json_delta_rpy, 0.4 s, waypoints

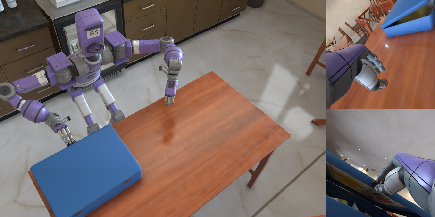R 485 -348 162, 94 1 -34, 34 0 94, 1, tips 15 37 124, 21 53 126, 4 54 125, -12 54 121. L 565 234 173, 6 -6 -100, -70 71 -9, 22, tips 15 -28 124, 21 -65 125, 4 -66 125, -13 -66 121. Base. Camera 1440 -522 1486, -50 41 -77, 61 80 3

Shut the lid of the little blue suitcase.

{"right": {"position": {"x": -4.9, "y": -1.9, "z": -28.7}, "rotation": {"roll": -0.1, "pitch": -3.8, "yaw": 0.2}, "grip": 0.00, "thumb": {"thumb_x": 1.0, "thumb_y": 19.2, "thumb_z": -7.9}, "index": {"index_x": -0.7, "index_y": -10.0, "index_z": -4.3}, "middle": {"middle_x": 0.4, "middle_y": -2.9, "middle_z": -1.2}, "ring": {"ring_x": 0.1, "ring_y": -0.9, "ring_z": -0.3}}, "left": {"position": {"x": -0.2, "y": -0.2, "z": 0.2}, "rotation": {"roll": 0.3, "pitch": 0.1, "yaw": -0.2}, "grip": 0.24, "thumb": {"thumb_x": 0.0, "thumb_y": 0.0, "thumb_z": 0.3}, "index": {"index_x": 0.0, "index_y": 0.1, "index_z": 0.0}, "middle": {"middle_x": 0.0, "middle_y": -0.5, "middle_z": 0.2}, "ring": {"ring_x": -0.2, "ring_y": 0.7, "ring_z": -0.2}}, "base": {"forward": -0.1, "left": 0.1, "turn_left": 0.0}}
